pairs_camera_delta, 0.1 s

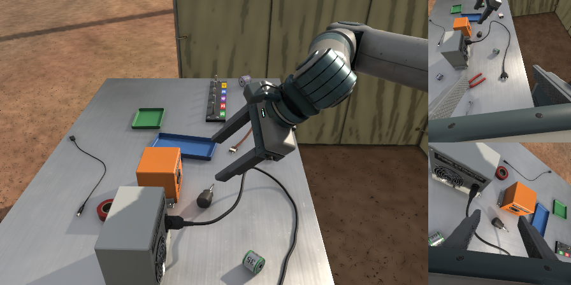R 14 28 686, -57 47 68, -9 -85 51, 75. L 73 172 217, 7 10 99, 100 -2 -7, 128. Camera 630, -2 -83 -56

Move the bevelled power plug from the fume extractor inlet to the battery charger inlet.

R: position x=-33 y=+53 z=-17 rotation rx=+10.3 ry=+3.8 rz=+1.2 grip=-6 | L: position x=+0 y=+0 z=-1 rotation rx=+0.1 ry=+0.0 rz=+0.1
